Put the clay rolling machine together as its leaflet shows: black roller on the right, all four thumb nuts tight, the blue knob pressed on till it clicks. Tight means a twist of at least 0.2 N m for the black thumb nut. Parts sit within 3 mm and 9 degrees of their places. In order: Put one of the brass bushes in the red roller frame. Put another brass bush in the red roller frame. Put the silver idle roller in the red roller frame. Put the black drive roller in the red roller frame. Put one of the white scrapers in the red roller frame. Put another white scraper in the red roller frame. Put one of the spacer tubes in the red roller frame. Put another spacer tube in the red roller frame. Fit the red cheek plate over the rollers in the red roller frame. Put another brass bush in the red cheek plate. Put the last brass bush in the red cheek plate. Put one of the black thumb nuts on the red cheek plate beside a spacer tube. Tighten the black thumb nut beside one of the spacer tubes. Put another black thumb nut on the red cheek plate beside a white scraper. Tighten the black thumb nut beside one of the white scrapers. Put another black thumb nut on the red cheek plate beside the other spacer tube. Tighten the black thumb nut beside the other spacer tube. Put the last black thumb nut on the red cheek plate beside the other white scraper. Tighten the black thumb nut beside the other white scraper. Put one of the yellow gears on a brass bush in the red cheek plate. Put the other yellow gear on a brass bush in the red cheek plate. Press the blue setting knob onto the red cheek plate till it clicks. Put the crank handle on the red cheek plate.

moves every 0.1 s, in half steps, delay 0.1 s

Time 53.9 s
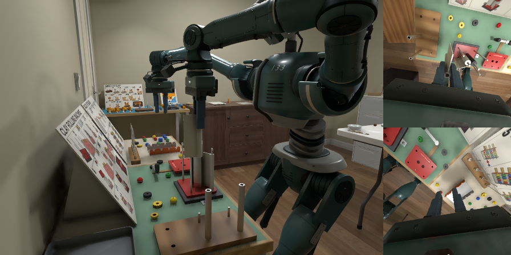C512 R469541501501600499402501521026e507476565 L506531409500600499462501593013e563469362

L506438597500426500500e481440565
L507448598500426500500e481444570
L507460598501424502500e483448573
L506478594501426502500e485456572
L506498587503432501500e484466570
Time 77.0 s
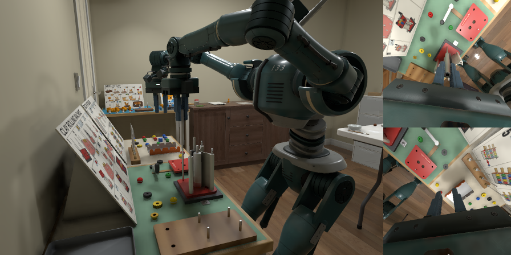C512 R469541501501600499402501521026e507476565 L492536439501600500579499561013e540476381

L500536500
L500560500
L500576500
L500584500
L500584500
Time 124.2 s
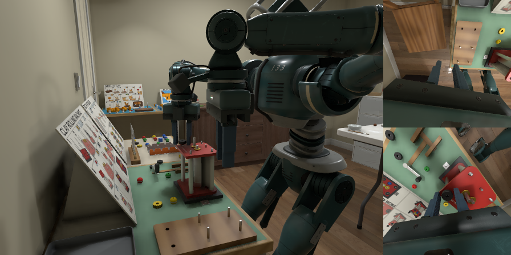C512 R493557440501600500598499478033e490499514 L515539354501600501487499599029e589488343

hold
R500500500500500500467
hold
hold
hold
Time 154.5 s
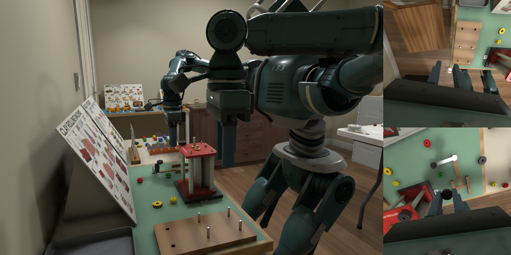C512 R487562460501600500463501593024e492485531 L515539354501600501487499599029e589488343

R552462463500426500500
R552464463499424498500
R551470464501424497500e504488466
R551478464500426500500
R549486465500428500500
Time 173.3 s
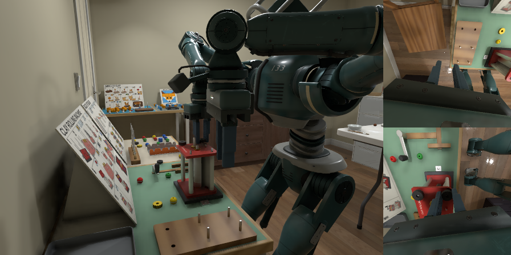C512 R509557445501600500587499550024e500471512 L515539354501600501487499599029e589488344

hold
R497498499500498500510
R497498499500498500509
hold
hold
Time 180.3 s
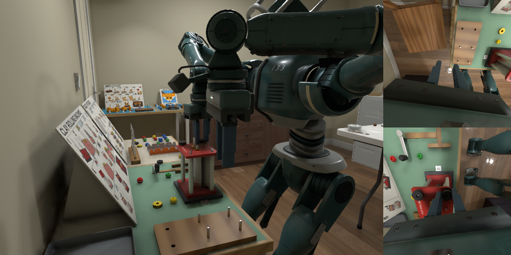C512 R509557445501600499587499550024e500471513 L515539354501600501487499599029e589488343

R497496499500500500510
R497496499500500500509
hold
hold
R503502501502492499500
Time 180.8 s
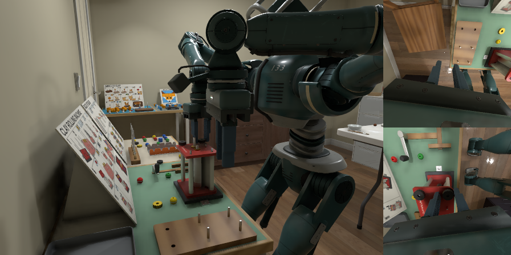C512 R509556445501600499587500550033e500471513 L515539354501600501487499599029e589488343

R503502501502450499500
R500500500500406500500
R497500499500384500500
R500500500500378500500
R500500500500378500500
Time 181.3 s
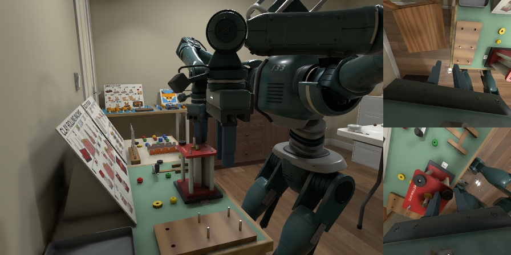C512 R509557445501600500526500597033e496477514 L515539354501600501487499599029e589488343

R501500502500378500500
R500502500500380500500e491522504
R500502500500380500500
R500500500500378500500
R500500500500380500500
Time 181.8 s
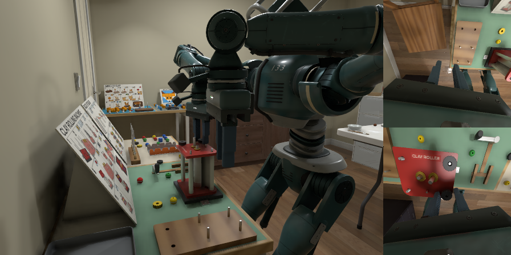C512 R509557445501600500424501565033e493484516 L515539354501600501487499599029e589488343

R500500500500380500500
R502500499500378500500e495516503
R502500499500378500500
R500500500500380500500
R500500500500378500500
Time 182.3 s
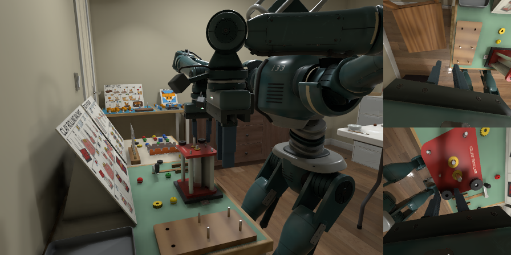C512 R509557445501600500408500461033e492489517 L515539354501600501487499599029e589488343

R500500500500380500500
R500500500502380499500e497512502
R500500500502378499500
R500500500500380500500
R501502502499380498500
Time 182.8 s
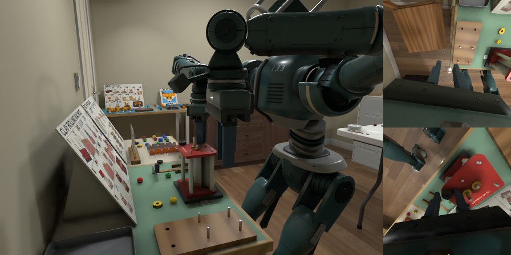C512 R509557445501600500494500400033e491494517 L515539354501600501487499599029e589488343

R500500500500380500500
R500500500500378500500e499508498
R502500499500378500500
R500500500500380500500
R500500500500378500500
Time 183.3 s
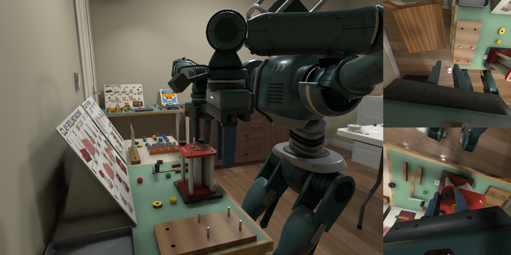C512 R509557445501600499586499450033e490497517 L515539354501600501487499599029e589488344

R500500500500386500500
R500500500500430500500
R500500500500474500500
hold
hold
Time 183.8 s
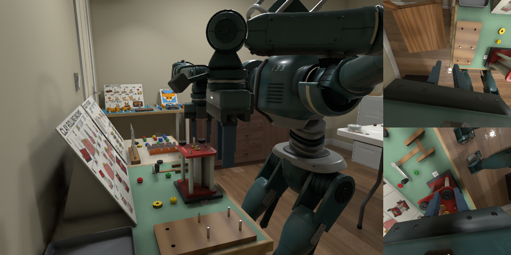C512 R509557445501600499600499502033e490499517 L515539354501600501487499599029e589488344

R500500500500500500467
hold
hold
hold
R500500500500508500500
R500500500500550500500e502488499
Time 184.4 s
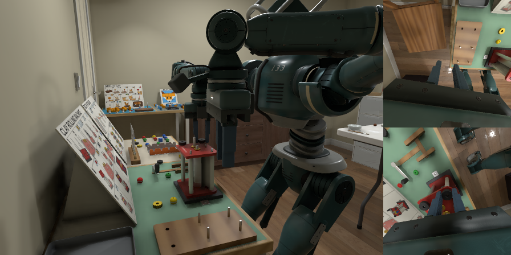C512 R509557445501600499600499502024e490499517 L515539354501600501487499599029e589488343

R498500501500594500500
R498500501500616500500
R498500501500620500500
R498500501502622499500
R498500501502622499500e503484498
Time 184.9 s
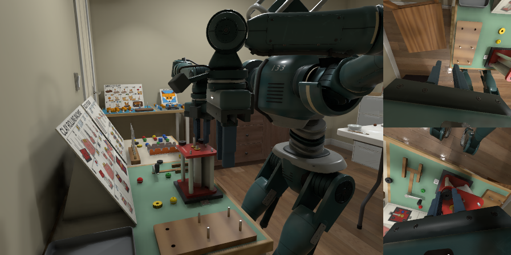C512 R509557445501600499564499423024e490496517 L515540354501600501487499599029e589488343

R498500501501620502500
R498500501501622502500
R498500501500622500500
R497500502500622500500
R497500502500622500500e504478499
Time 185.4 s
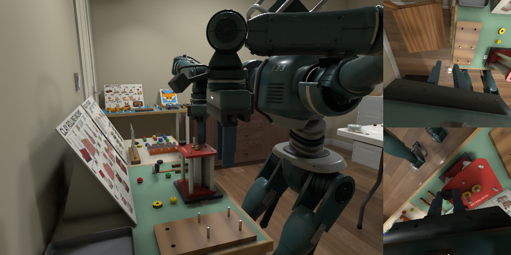C512 R509557445501600499459500409024e491493517 L515539354501600501487499599029e589488343

R497500502500622500500
R497500502502622499500
R497500502502620499500
R497500502502622499500
R498500504501622502500e508474497
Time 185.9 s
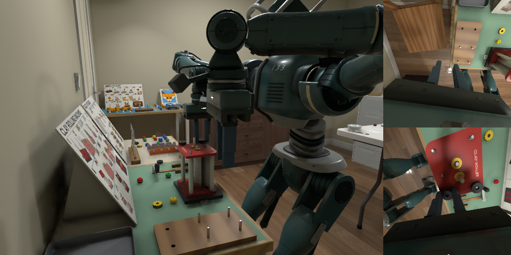C512 R509557444501600499400501496024e492488516 L515539354501600501487499599029e589488343

R498500504500622500500
R499500503502622499500
R499498503502622499500
R498498501500622500500e513470494
R498498501500620500500
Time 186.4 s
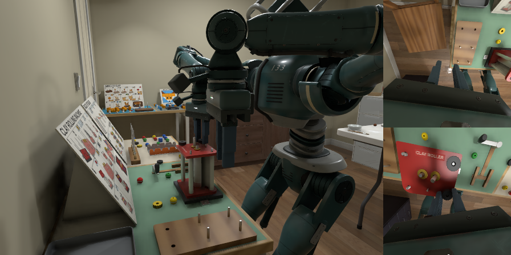C512 R509557445501600499452501588024e494481515 L515540354501600501487499599029e589488343

R498498501500622500500
R498498501500622500500
R498498501500622500500
R498498501500622500500
R498498501500614500500e520466490
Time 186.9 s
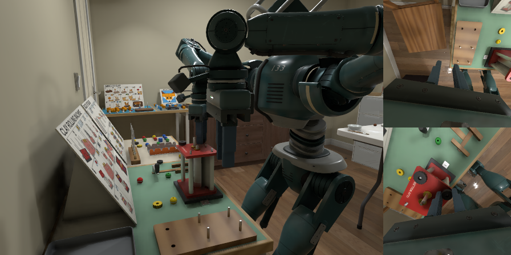C512 R509557445501600499558500582024e498474514 L515539354501600501487499599029e589488344

R498498501500572500500
hold
R499498498500506500500
hold
R499498498500502500510
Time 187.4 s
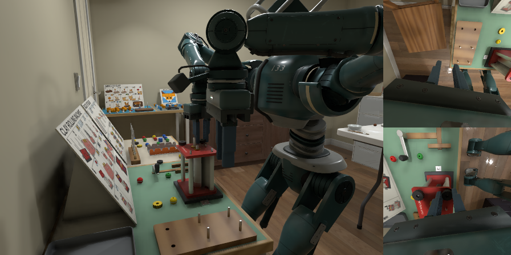C512 R509557445501600500586499551024e499471513 L515539354501600501487499599029e589488344

R499498498500502500509
R499498498500500500500
R500500500
hold
hold
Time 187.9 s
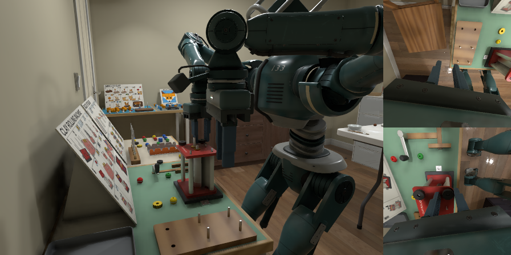C512 R509557445501600500587499550033e499471513 L515539354501600501487499599029e589488344

hold
hold
R501502502
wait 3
R500482500500500500505
R498466504500498500500
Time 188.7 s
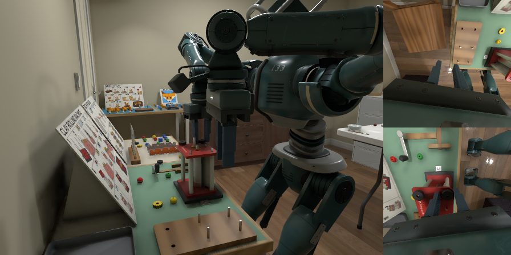C512 R509556445501600500586499550036e500471513 L515540354501600501487499599029e589488343

R487454513500486500500
R474458529500472500500
R455486548500456500500
R442520564500440500500
R434546574502432499500
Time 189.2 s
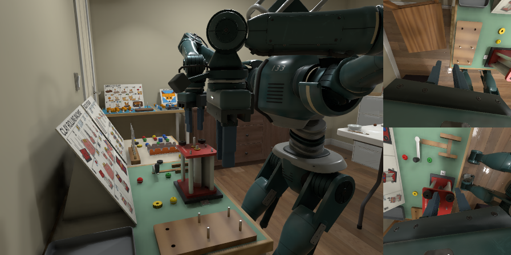C512 R500550454501600499567500575038e497472526 L515539354501600501487499599029e589488343

R434558574502432499500
R436562573500432500500
R436564573500430500500
R436564573501432502500
R434562572501432502500
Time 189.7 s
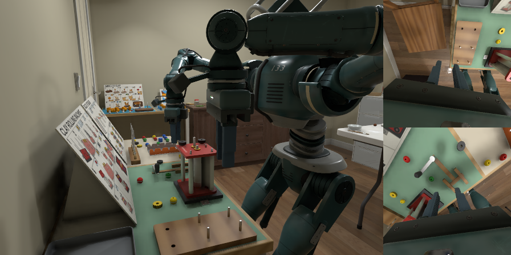C512 R483566474502600500510500599038e494487544 L515539354501600501487499599029e589488343

R434564572500432500500e502540547
R439564571500434500500
R448560560500444500500
R459556546501456502500
R476542525499474503500
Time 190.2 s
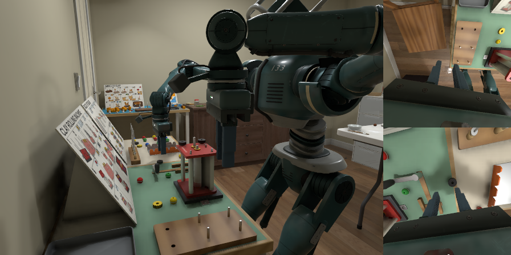C512 R468583490501600500458501591038e494497553 L515539354501600501487499599029e589488343

R489526509498488501500
R497512502500496500500
hold
hold
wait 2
R502506499
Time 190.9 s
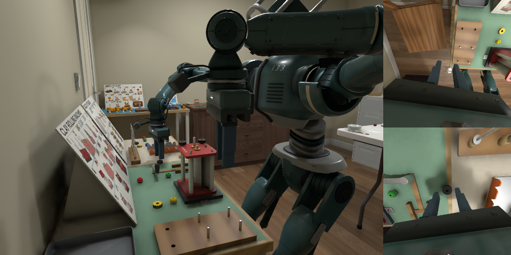C512 R467586492501600500453501588038e494499553 L515539354501600501487499599029e589488343

R501516502
R501526502
R501528502
R500524500
R500518500
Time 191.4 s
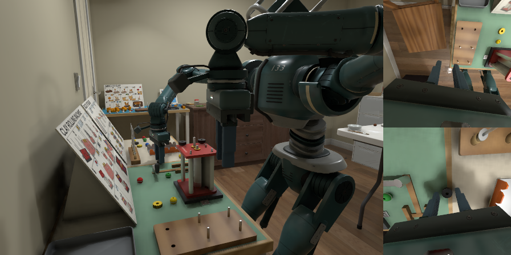C512 R467592492501600500453501588038e493502552 L515539354501600501487499599029e589488343

R500510500
hold
hold
hold
R500500500498500501462
hold
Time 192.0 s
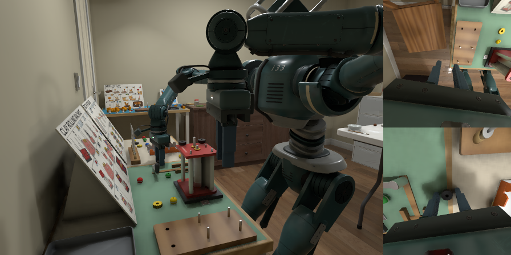C512 R467593492501600499453501588035e493503552 L515539354501600501487499599029e589488343

hold
hold
hold
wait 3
R502484499
R502466496500496500500
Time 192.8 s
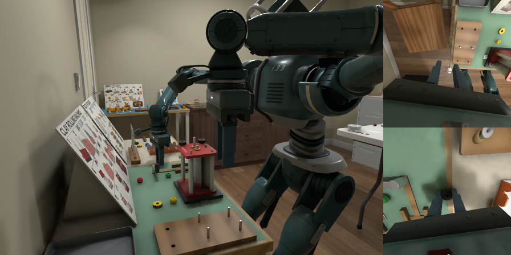C512 R467593492501600499453501588024e493502553 L515539354501600501487499599029e589488343

R507446481500482500500
R514436467502466499500e499464484
R522436450502450499500
R529442435500436500500
R532446429500428500500
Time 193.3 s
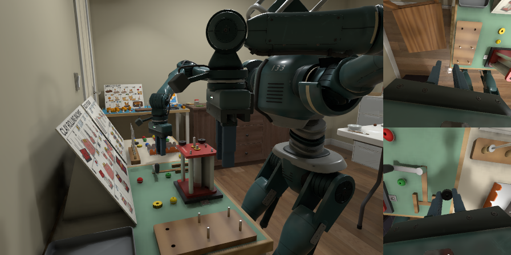C512 R471579484501600500429501571024e493495548 L515539354501600501487499599029e589488343

R532446429500428500500
R533446426499426498500
R533446426499426498500
R531446427500426500500e498476442
R531448427500428500500
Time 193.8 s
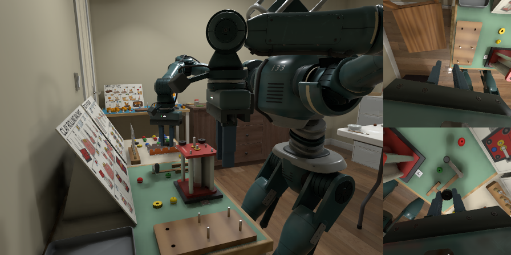C512 R479564464501600499401501511024e491489534 L515539354501600501487499599029e589488344

R533448426500426500500
R533450426499426498500
R531454427499426498500
R532464429500428500500
R534472428500426500500
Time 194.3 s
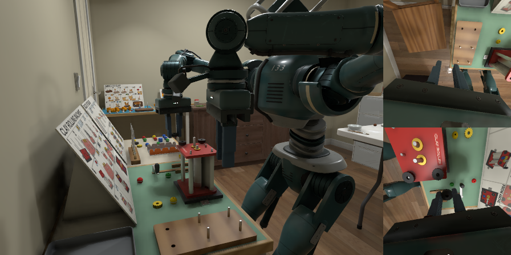C512 R488551445501600500416501446024e492487517 L515539354501600501487499599029e589488343

R532482429500426500500
R532490429499426498500
R532500429499428498500
R530514433498432501500e518514433
R527524439498438501500e519516442
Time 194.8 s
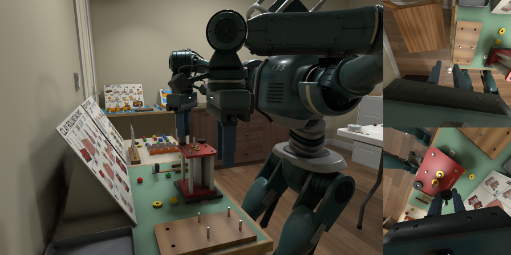C512 R496548426502600500468501405024e496489499 L515539354501600501487499599029e589488343

R520524458498456501500
R511520476500474500500
R503510491
hold
hold
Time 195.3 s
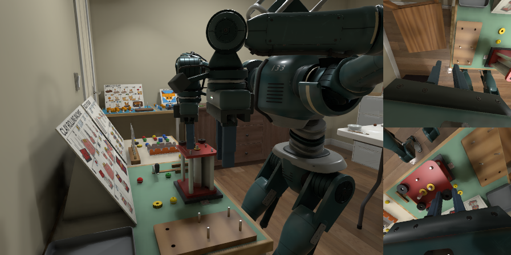C512 R500553418502600500496500400024e498492492 L515539354501600501487499599029e589488343

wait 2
R499502498
R499504498
R499508498497498499500
R500512500
R500514500500500500500
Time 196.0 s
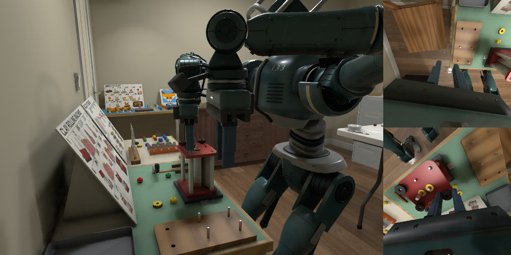C512 R500554418502600499497499400024e498493493 L515539354501600501487499599029e589488343

R500512500
R500510500
R500510500
hold
hold
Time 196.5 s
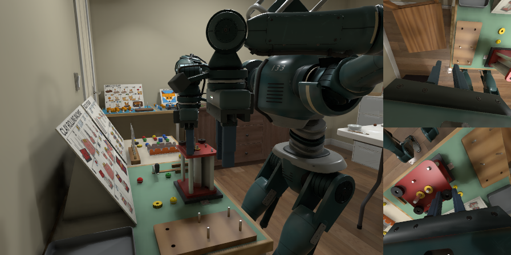C512 R500556418502600500496500400024e498494492 L515539354501600501487499599029e589488344

hold
R500504500500548500500
R500504500500598500500
R499504498500618500500
R499504498502620499500
R499504498502622499500e507482496
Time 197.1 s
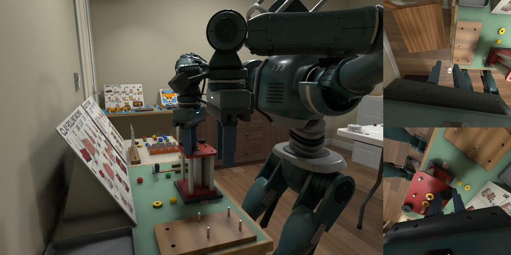C512 R500557418501600499435500424024e498492492 L515539354501600501487499599029e589488343

R499504498502620499500
R499502498500620500500
R499502498500622500500
R499502498500620500500
R499502498502620499500
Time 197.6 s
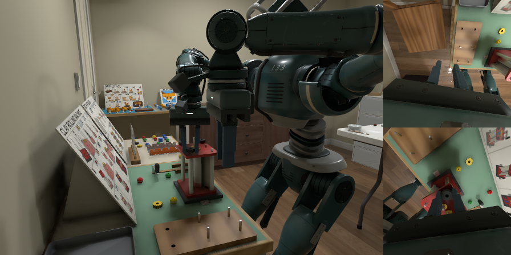C512 R500557418502600499403502522024e500488492 L515539354501600501487499599029e589488343

R498502497502622499500
R498502497500622500500e513476494
R498502497500620500500
R496502498500622500500
R496502498500622500500
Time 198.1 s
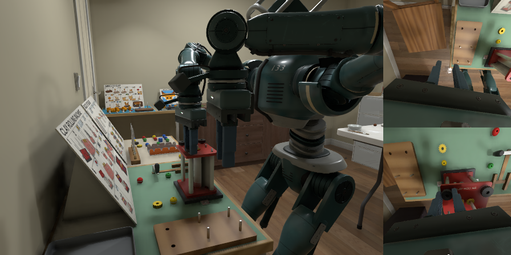C512 R500557418502600499475501597024e503482490 L516539354501600501487499599029e589488343

R496502498501622502500
R496502498501620502500
R496500498502622499500
R497500499502622499500e523472487
R497500499500612500500
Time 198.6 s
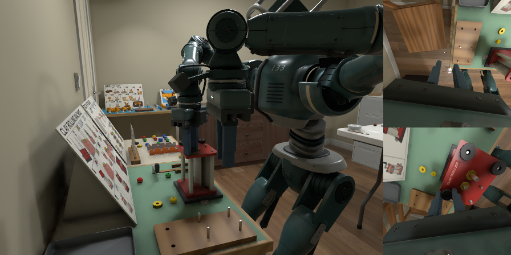C512 R500557418502600499575499566024e507476488 L515539354501600501487499599029e589488343

R497500499500572500500
R497500499500528500500
R497500499500506500500
hold
R497500499500500500510
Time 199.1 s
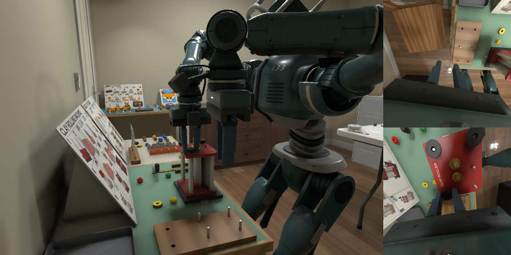C512 R500557418502600499596499528024e509474487 L515539354501600501487499599029e589488343

R497500499500500500509
R499500498
hold
R502500499500492500500
R500500500500450500500
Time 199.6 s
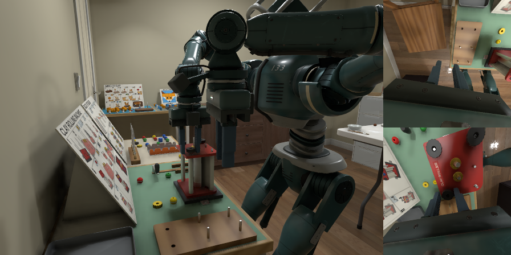C512 R500557418502600499596499529033e509474487 L515539354501600501487499599029e589488343

R500500500500406500500
R498502501500386500500
R498500501498382501500
R500500500498380501500
R501500502500380500500
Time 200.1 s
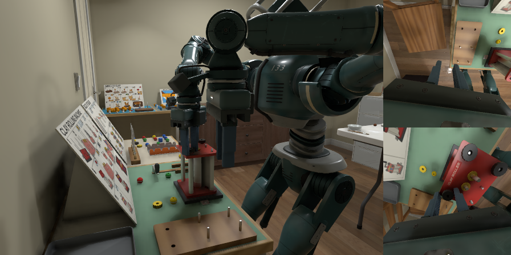C512 R499557418502600499538500592033e504480490 L515539354501600501487499599029e589488343

R500502500500380500500
R500500500498380501500
R500500500498380501500
R500500500498380501500
R500502500500382500500
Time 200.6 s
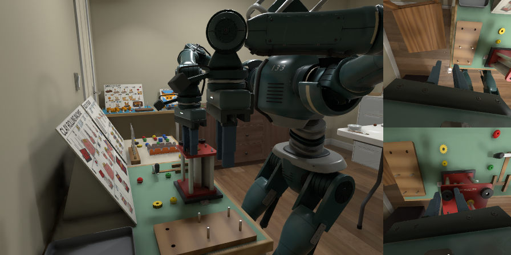C512 R500557418502600499434502576033e501486491 L515539354501600501487499599029e589488343

R500502500500382500500
R500500500498380501500e495512503
R500500500498380501500
R500500500498380501500
R500500500500382500500
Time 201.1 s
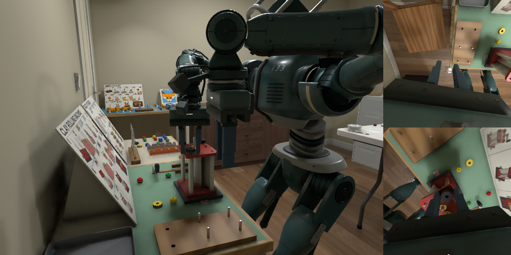C512 R500557418501600499403501476033e499491492 L515539354501600501487499599029e589488343

R500500500500382500500
R500500500500380500500
R501502502500380500500
R500500500500380500500
R502500499499380498500
